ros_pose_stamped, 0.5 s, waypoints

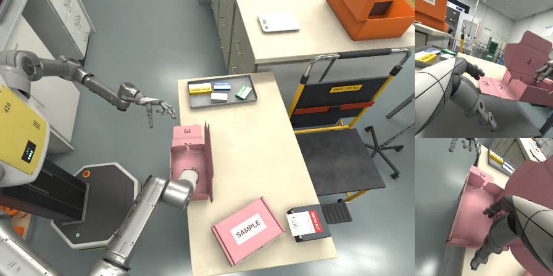R 623 -163 839, -4 -12 -99, 35 93 -13, 104, tips 9 -10 133, 25 112 135, 7 112 135, -11 44 71. L 528 197 802, 28 -83 -48, -95 -17 -27, 104, tips 9 10 133, 26 -113 135, 7 -113 135, -11 -43 71. Base. Camera 671 -430 1728, 6 48 -88, 99 -12 0
right_pose: {position: {x: 0.6229, y: -0.1631, z: 0.8386}, orientation: {x: -0.181, y: -0.981, z: 0.065, w: 0.009}}
right_gripper: {position: 0.1037}
right_thumb: {thumb_x: 0.0087, thumb_y: -0.0105, thumb_z: 0.1328}
right_index: {index_x: 0.0255, index_y: 0.1122, index_z: 0.1349}
right_middle: {middle_x: 0.0067, middle_y: 0.1124, middle_z: 0.1353}
right_ring: {ring_x: -0.0109, ring_y: 0.0440, ring_z: 0.0714}
left_pose: {position: {x: 0.5277, y: 0.1968, z: 0.8016}, orientation: {x: 0.613, y: -0.604, z: 0.456, w: 0.228}}
left_gripper: {position: 0.1037}
left_thumb: {thumb_x: 0.0087, thumb_y: 0.0104, thumb_z: 0.1329}
left_index: {index_x: 0.0259, index_y: -0.1125, index_z: 0.1346}
left_middle: {middle_x: 0.0068, middle_y: -0.1127, middle_z: 0.1355}
left_ring: {ring_x: -0.0107, ring_y: -0.0433, ring_z: 0.0711}
base: {forward: 0.0000, left: 0.0000, turn_left: 0.000}

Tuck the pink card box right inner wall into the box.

right_pose: {position: {x: 0.6312, y: -0.1623, z: 0.7688}, orientation: {x: -0.075, y: -0.995, z: 0.070, w: 0.007}}
right_gripper: {position: 0.1034}
right_thumb: {thumb_x: 0.0090, thumb_y: -0.0105, thumb_z: 0.1333}
right_index: {index_x: 0.0255, index_y: 0.1122, index_z: 0.1351}
right_middle: {middle_x: 0.0069, middle_y: 0.1123, middle_z: 0.1358}
right_ring: {ring_x: -0.0109, ring_y: 0.0439, ring_z: 0.0714}
left_pose: {position: {x: 0.5025, y: 0.2074, z: 0.7903}, orientation: {x: 0.634, y: -0.570, z: 0.477, w: 0.214}}
left_thumb: {thumb_x: 0.0091, thumb_y: 0.0104, thumb_z: 0.1332}
left_index: {index_x: 0.0258, index_y: -0.1129, index_z: 0.1353}
left_middle: {middle_x: 0.0067, middle_y: -0.1120, middle_z: 0.1354}
left_ring: {ring_x: -0.0107, ring_y: -0.0430, ring_z: 0.0706}
base: {forward: -0.0001, left: 0.0001, turn_left: 0.000}
